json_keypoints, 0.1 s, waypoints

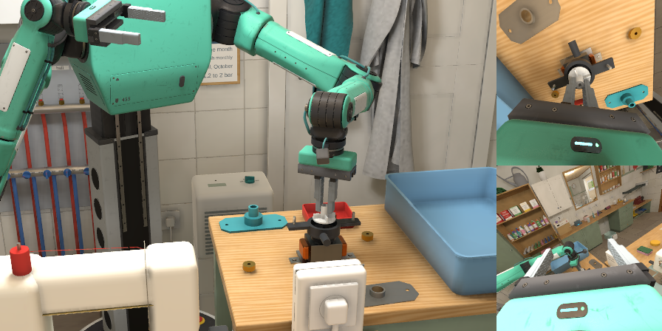R 500 -167 504, 73 68 -7, 67 -72 -17, 110. L 649 147 124, 0 -1 -100, -82 -58 0, 14. Base. Camera 1683 -672 733, -79 48 -37, 52 85 0
{"right": {"points": [412.8, -249.4, 512.7, 456.5, -120.1, 515.4, 543.2, -214.3, 492.9]}, "left": {"points": [648.9, 148.2, 244.4, 635.3, 137.0, 124.5, 663.3, 156.7, 124.3]}, "base": [0.0, 0.0, 0.000]}

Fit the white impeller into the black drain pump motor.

{"right": {"points": [413.0, -250.3, 512.5, 456.7, -121.0, 515.2, 543.4, -215.2, 492.8]}, "left": {"points": [649.0, 148.5, 238.4, 641.2, 141.2, 118.4, 657.7, 152.9, 118.4]}, "base": [-0.1, 0.0, 0.000]}
